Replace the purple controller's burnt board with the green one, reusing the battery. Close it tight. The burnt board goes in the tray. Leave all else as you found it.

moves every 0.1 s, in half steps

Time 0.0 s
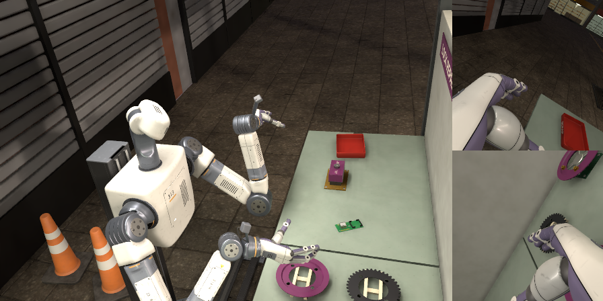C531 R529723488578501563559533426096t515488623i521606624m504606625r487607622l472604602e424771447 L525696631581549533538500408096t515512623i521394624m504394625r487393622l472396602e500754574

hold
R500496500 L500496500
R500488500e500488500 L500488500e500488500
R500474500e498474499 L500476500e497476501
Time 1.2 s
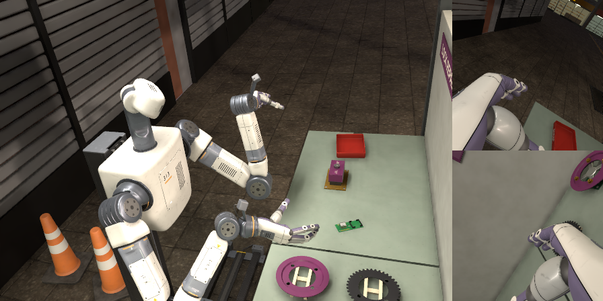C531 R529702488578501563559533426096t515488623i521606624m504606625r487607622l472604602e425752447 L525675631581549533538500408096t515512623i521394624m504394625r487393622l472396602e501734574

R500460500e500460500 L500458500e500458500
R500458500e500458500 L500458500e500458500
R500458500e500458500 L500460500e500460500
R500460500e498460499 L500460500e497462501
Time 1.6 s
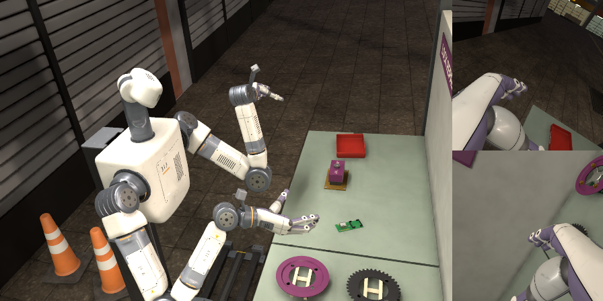C531 R529693488578501563559533426096t515488623i521606624m504606625r487607622l472604602e425743447 L525666631581549533538500408096t515512623i521394624m504394625r487393622l472396602e502725574

R500460500e497460501 L500460500e497460501
R500460500e497458501 L500460500e500460500
R500458500e500458500 L500458500e500458500
R500460500e498458499 L500460500e498460499
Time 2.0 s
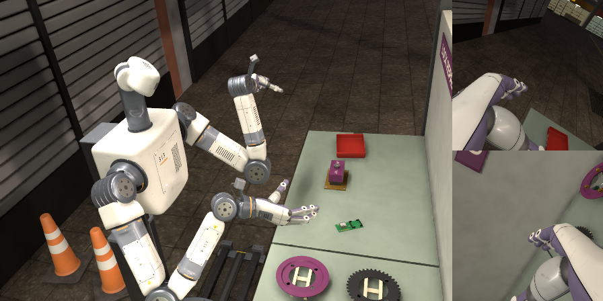C531 R529684488578501563559533426096t515488623i521606624m504606625r487607622l472604602e425734447 L525657631581549533538500408096t515512623i521394624m504394625r487393622l472396602e501716574

R500468500e493462500 L500468500e491470499
R500482500e490474501 L500482500e490482501
L500492500
R500498500 L500498500
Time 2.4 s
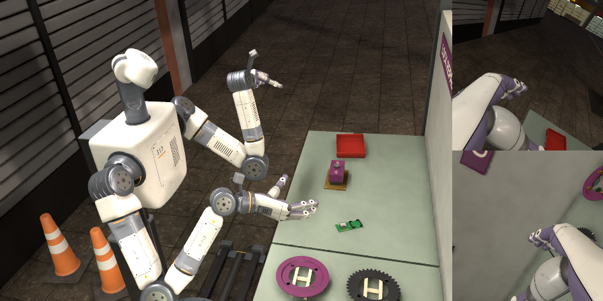C531 R529681488578502563559533426096t515488623i521606624m504606625r487607622l472604602e424728447 L525654631581549533538500408096t515512623i521394624m504394625r487393622l472396602e500711574

hold
hold
hold
hold
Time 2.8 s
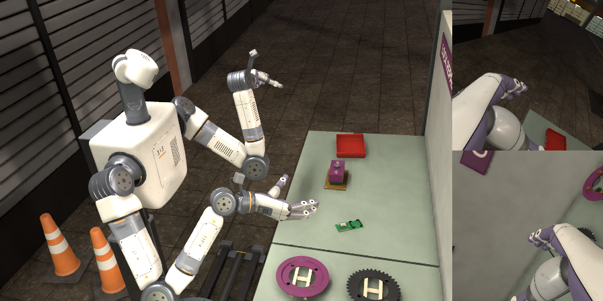C531 R529680488578501563559533426096t515488623i521606624m504606625r487607622l472604602e424729447 L525654631581549533538500408096t515512623i521394624m504394625r487393622l472396602e500711574

B500504501
B500511502
B499519503
B499526505
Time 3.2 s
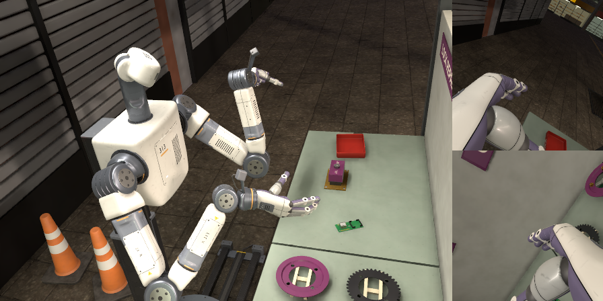C531 R531680494577501564560533427096t515488623i521606624m504606625r487607622l472604602e426729451 L526653636580549534539500408096t515512623i521394624m504394625r487393622l472396602e501711579

B500533507
B500540508
B500546508
B500551509
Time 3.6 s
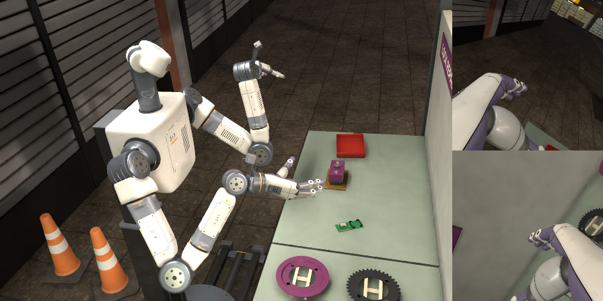C531 R538680514576501565561533428096t515488623i521606624m504606625r487607622l472604602e434729467 L530653657580549536541500409096t515512623i521394624m504394625r487393622l472396602e506711597

B500555511
B500560512
B501565512
B503567512
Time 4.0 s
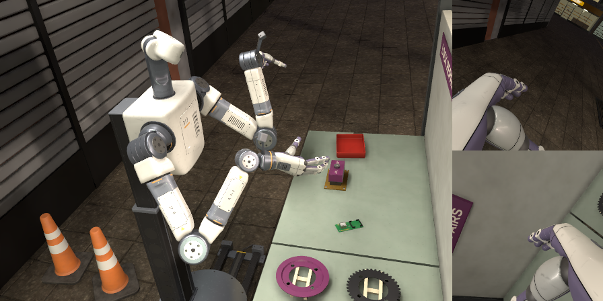C531 R548680544573501568564533431096t515488623i521606624m504606625r487607622l472604602e445729493 L535653687578549539544500410096t515512623i521394624m504394625r487393622l472396602e513711625

B503569513
B503571514
B504571514
B505572514
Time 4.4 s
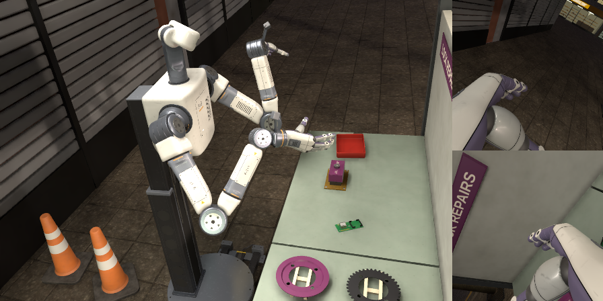C531 R560680579570501571567533433096t515488623i521606624m504606625r487607622l472604602e459729523 L541654721577549542548500412096t515512623i521394624m504394625r487393622l472396602e522711658

B506570513
B506569513
B507567512
B508564512
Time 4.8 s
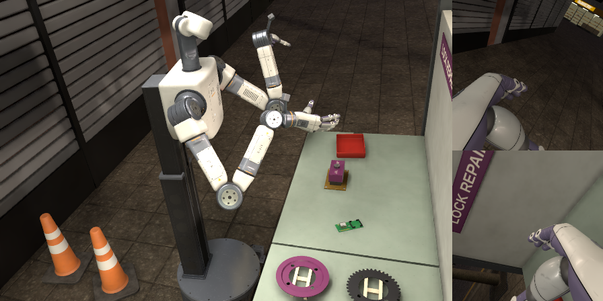C531 R572680613568501574569533436096t515488623i521606624m504606625r487607622l472604602e473729553 L547654754575549545551500414096t515512623i521394624m504394625r487393622l472396602e530711690

B507560512
B506555511
B507550509
B507545508
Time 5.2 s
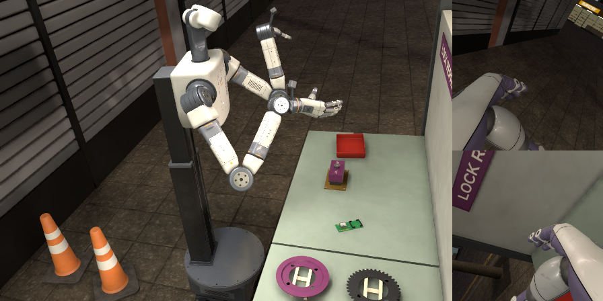C531 R580680640565502576571533438096t515488623i521606624m504606625r487607622l472604602e484729578 L551654780574549547554500416096t515512623i521394624m504394625r487393622l472396602e536711717

B506539508
B505532507
B504525505
B503518503
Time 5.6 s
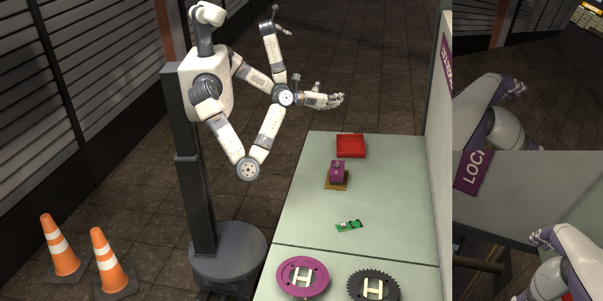C531 R585680656564502577572533439096t515488623i521606624m504606625r487607622l472604602e490729593 L554654795573549548555500417096t515512623i521394624m504394625r487393622l472396602e540711733

B502510502
hold
hold
hold
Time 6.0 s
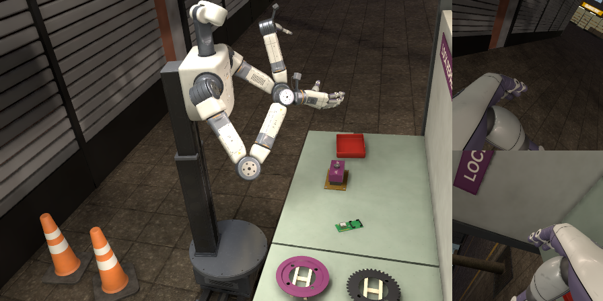C531 R586680657564501577573533440096t515488623i521606624m504606625r487607622l472604602e492729596 L554654796572549549556500417096t515512623i521394624m504394625r487393622l472396602e541711735

hold
hold
hold
hold
